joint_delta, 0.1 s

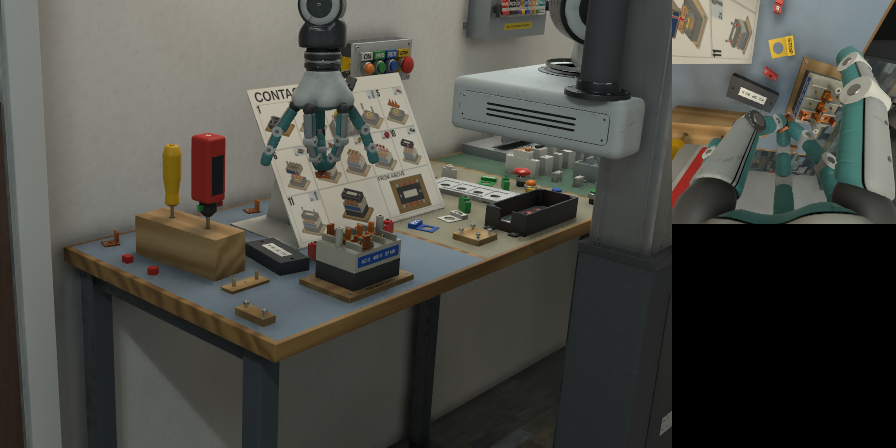R joints -41 24 125 7 34 -106, 362 285 183, -7 2 -100, -78 63 7, 2, tips 0 -9 146, 89 -29 145, 6 8 146, -6 7 147, -91 -30 145. Torso joints 784. Base. Camera -649 1371 548, 64 -71 -30, -73 -68 4

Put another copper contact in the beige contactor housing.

R489517516505492356498t500510494i500500500m491491492r508491493l500500500 B500500500
